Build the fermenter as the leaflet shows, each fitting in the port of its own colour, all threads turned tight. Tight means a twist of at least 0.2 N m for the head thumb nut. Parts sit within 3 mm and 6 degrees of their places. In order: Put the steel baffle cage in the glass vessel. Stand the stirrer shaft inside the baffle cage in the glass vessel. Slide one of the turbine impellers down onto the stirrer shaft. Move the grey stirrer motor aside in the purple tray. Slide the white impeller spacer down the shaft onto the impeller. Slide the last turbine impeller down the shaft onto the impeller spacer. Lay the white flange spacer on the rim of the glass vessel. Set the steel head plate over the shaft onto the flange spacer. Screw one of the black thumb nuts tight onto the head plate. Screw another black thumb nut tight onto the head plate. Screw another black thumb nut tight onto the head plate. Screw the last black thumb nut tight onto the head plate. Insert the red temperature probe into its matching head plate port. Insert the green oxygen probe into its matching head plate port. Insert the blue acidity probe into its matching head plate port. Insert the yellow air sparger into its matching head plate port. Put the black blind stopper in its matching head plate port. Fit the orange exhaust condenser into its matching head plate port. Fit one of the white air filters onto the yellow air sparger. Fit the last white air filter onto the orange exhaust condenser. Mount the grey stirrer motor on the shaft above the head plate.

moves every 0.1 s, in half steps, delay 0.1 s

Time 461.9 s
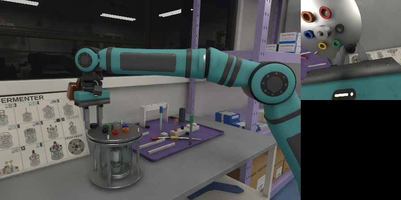C511 R453559422500600500432500427034

R504496500500358500500
R502496500500358500500
R502496500500358500500
R502496500500358500500
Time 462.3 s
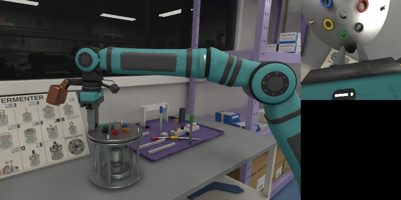C511 R453559421500600500505500400034

R504496500500358500500
R504496500500358500500
R502498500500358500500
R502498500500358500500
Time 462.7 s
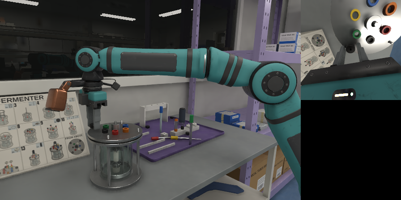C511 R453559421500600500575501434034

R502498500500362500500
R502496500500392500500
R504496500500428500466
R502496500500470500500
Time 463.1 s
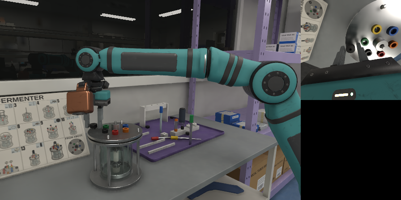C511 R453559421499600500600501500034

R502498500500502500500
R504496500500548500500
R504498500500588500500
R504498500498618500500
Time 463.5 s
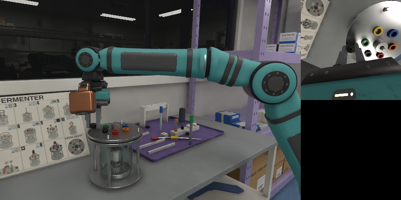C511 R453559421499600500600501495023

R504498500498632500500
R504498500498636500500
R504498500498636500500
R504498500498636500500
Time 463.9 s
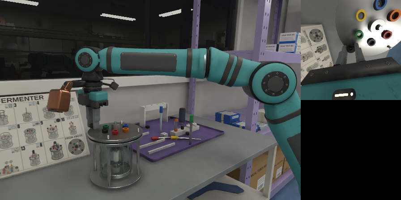C511 R453559422499600501572501430023

R504498500498636500500
R506498500498638502500
R506498500498638502500
R506498500498638502500
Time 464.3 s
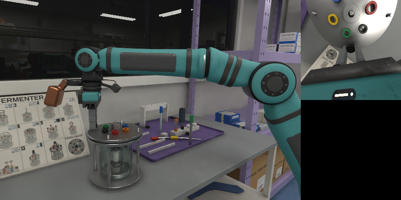C511 R452559422500600501503501400023

R506498500498636500500
R506498500498636500500
R506498500498632500500
R504498500498598500500
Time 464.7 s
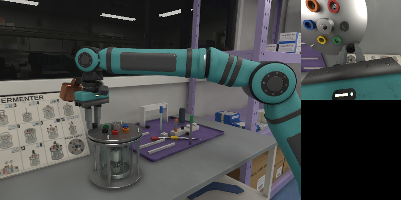C511 R453559422500600500433500425023

R504498500500558500500
hold
hold
hold
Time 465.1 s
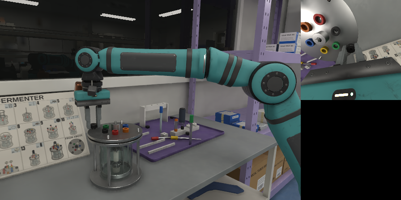C511 R453559422500600500412500452023

hold
R504496500498534500500
R504496500498568500500
R504496500498596500500
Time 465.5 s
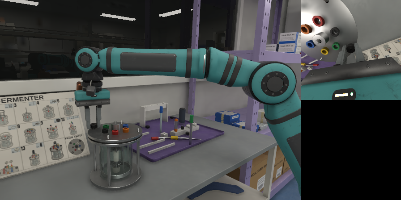C511 R453559422500600500409500460023

R504496500498600500500
R504496500498574502500
R504496500500542502500
hold
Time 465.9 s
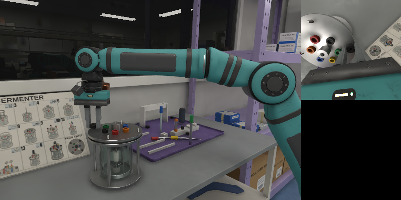C511 R453559422500600500400500507023

hold
hold
hold
R504496500500502500511
hold
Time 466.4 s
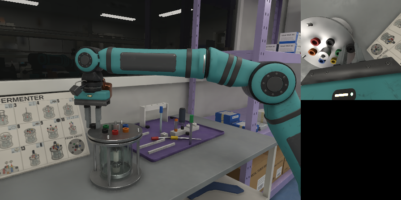C511 R453559422500600500401500511023

hold
R502496500500500502500
R502482500
R504456502
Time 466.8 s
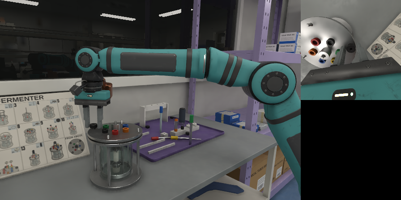C511 R453559422500600500401500512034

R521430517
R546414541500496500500
R576422572500492500500
R600448594500484500500
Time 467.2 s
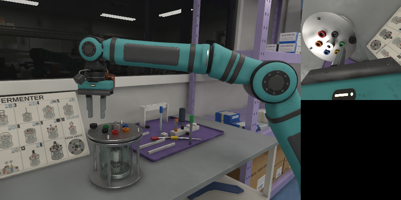C511 R456549425499600500401499511034

R614480607500478500500
R619506613500472500500
R621520615500468500503
R621530615500466500500
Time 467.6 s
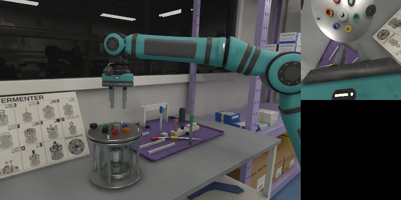C511 R474546443499600500400499498034

R621534615502466500500
R621536615502466500500
R621538615502466500500
R621536615502466500500
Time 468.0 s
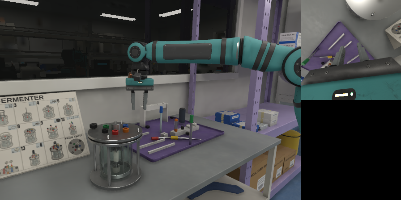C511 R493552462499600499402499479037

R619536615502466500503
R619536615502466500500
R619538615502466500500
R619538615502466500500
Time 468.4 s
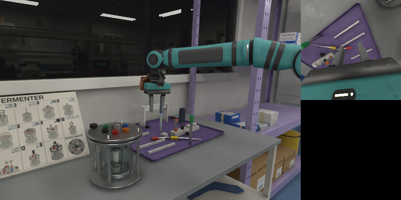C511 R512558480499600499408499460040

R621538615502468500500
R621538613502468498500
R619544613502468498503
R617550611502466498500
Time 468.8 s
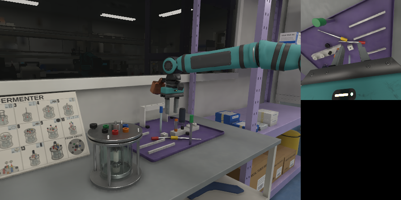C511 R531565499499600500417499444040

R612560608502468500500
R606570602500474500500
R589580587500480500500
R568586566
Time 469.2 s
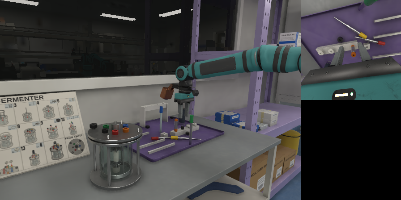C511 R548575517499600499428499431043

R545580543502494500500
R525564523
R511544509
hold
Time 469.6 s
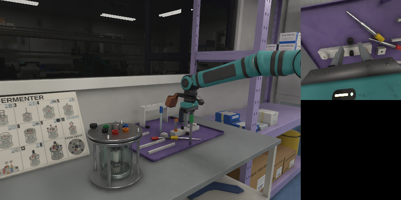C511 R556588524499600500431499428043

hold
R502500498
hold
hold
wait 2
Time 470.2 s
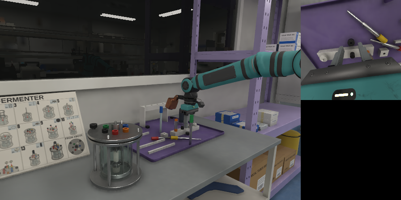C511 R556590524499600500431500428043

R500498498
R498498496
hold
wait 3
R502516500
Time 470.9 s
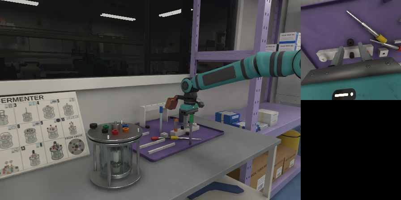C511 R555590524499600500431500428043

R502532502500498498500
R500548502
R500550500
R500544498500500500500
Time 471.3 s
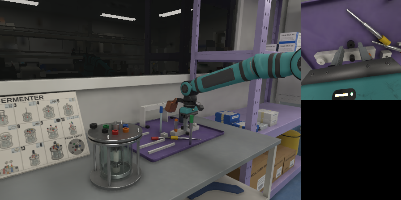C511 R555595524500600500431500427043

R502530498
R502516498
hold
hold
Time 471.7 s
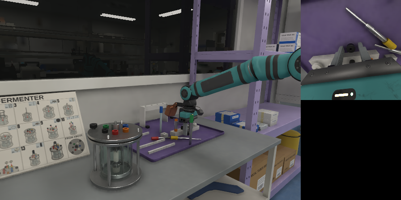C511 R555601524500600500431500427043

hold
R500498500500500500460
R500498500500500500460
R500498500500500500469
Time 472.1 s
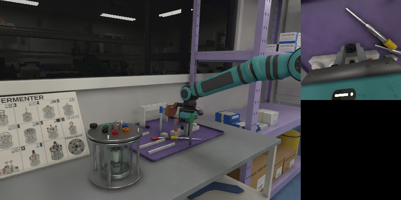C511 R555601524500600500431500427025

R502498498
R502494498
R502472498
R500442498
R498402492
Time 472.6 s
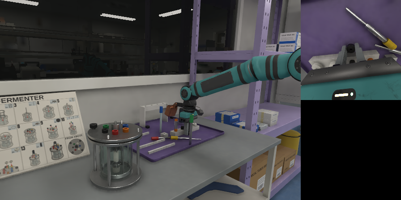C511 R555600524500600500431500427024

R493374482500496500500
R477366457500482500500
R460374430500462500500
R444396403500432500500
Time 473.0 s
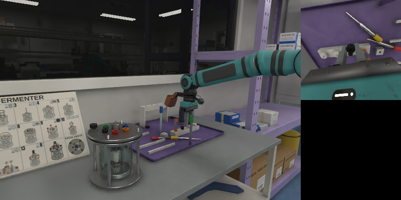C511 R554583522500600500433500426024

R435418390500410500500
R431436384500394500500
R431450380498388500500
R431460380498384500500
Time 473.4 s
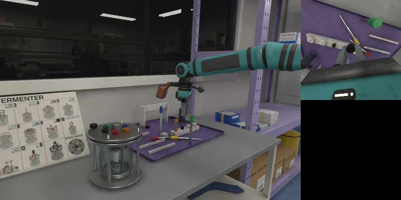C511 R544568506500600501471501404024

R431466378498384500500
R431470378498384500500
R429472376498384500500
R429472376498382500500
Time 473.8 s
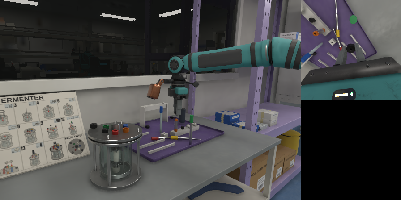C511 R533562486500600501535501406024

R429472376498382500500
R429472378498382500500
R429472378498384500500
R429472378498384500500
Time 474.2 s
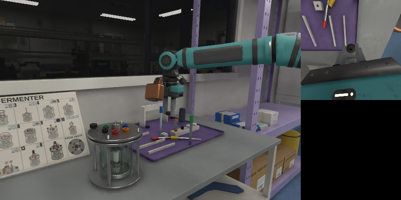C511 R521558466500600501585500448024

R431472376498384500500
R429472376498384500500
R429476376498384500500
R429478376500390500500
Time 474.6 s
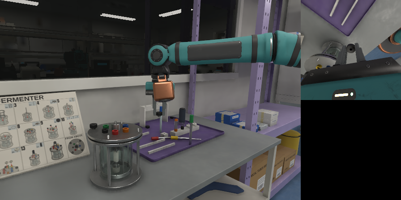C511 R510553447500600501599500510024

R429484376500398500500
R435490386500422500500
R444498401498448500500
R460508428498472500500
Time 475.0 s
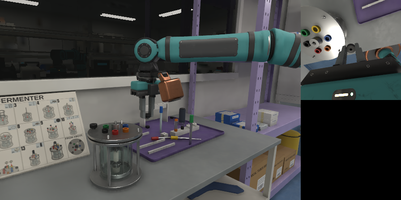C511 R498550427500600501578499563024

R475514451
R488512475
hold
hold
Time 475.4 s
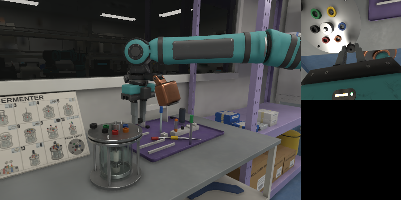C511 R492552417500600500569500572024

hold
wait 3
R504498502
hold
hold
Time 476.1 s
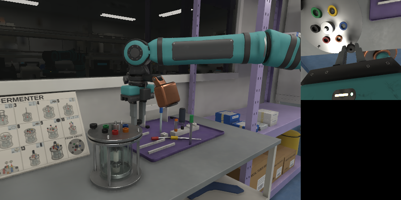C511 R492553417500600500569500572024

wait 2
R504498500
R504502500
R504506500
R504510500
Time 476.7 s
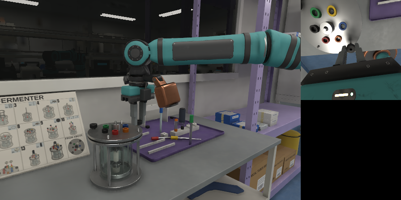C511 R492553417500600500569500572024

R502510498
R502510498
R502510500
R504510500
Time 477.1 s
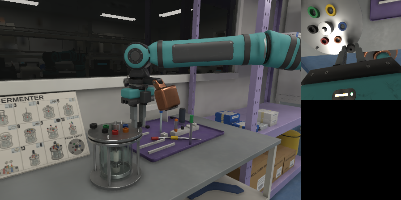C511 R492556417500600500569500572024

R504508500
hold
hold
hold
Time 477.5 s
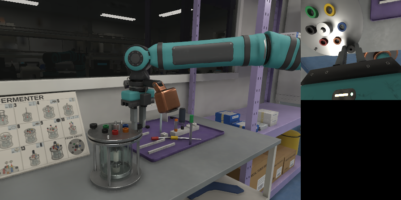C511 R492557417500600500569500572024

hold
R504500500500544500500
R504502500500588500500
R502502500500624500500
R504500500500638500500
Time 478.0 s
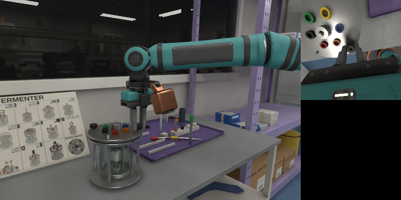C511 R492558417500600500582500558024

R504500500500642500500
R502500500500642500500
R502500500500642500500
R502500500500644502500
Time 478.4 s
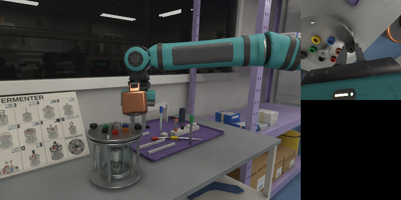C511 R492558417500600500599500484024

R502500500500644502500
R502500500500644502500
R502500500500644502500
R502500500500644502500
